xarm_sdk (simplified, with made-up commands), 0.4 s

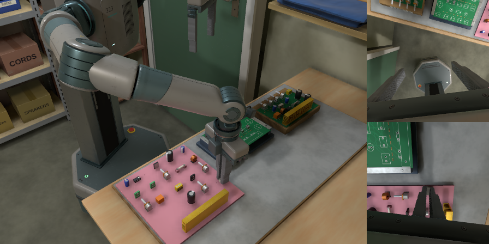R 704 -348 35, 0 0 -100, 86 -52 0, 8. L 473 -3 264, 0 0 -100, 0 -100 0, 128. Base. Camera 909 -940 753, -37 67 -64, 88 47 -2
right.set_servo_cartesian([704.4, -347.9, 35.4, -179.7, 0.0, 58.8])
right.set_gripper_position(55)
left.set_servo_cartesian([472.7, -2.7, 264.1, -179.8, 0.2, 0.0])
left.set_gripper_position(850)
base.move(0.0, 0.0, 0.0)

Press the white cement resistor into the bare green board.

right.set_servo_cartesian([705.3, -347.8, 48.5, -180.0, 0.1, 58.8])
right.set_gripper_position(0)
left.set_servo_cartesian([471.9, -2.4, 264.1, -179.9, 0.1, 0.0])
